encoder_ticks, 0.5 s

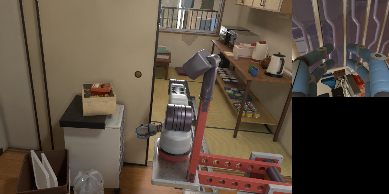R joints 91 86 82 80 75 13, 550 -521 477, 95 9 -29, -29 -3 -96, 24, tips 18 -20 147, 18 20 147, -18 20 147, -18 -20 147. Torso joints 240. Base. Camera 428 1014 1469, 5 -91 -41, -99 -8 7
3083,3029,2977,2960,2901,2191,24,18,-20,147,18,20,147,-18,20,147,-18,-20,147,240,0,0,2048

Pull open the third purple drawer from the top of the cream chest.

3084,3023,2983,2959,2901,2191,24,18,-20,147,18,20,147,-18,20,147,-18,-20,147,189,0,0,2048
